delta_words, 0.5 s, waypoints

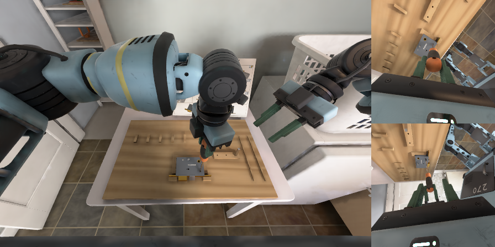R 212 270 220, -63 74 -23, 35 0 -94, 46. L 56 318 199, 0 100 0, 33 0 -94, 32. Base. Head 0 48. Camera 1276, 0 74 67, 100 0 0

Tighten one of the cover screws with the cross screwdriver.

R right 0 L left 1 down 1 cw 68 close 13 B500500500 E500500
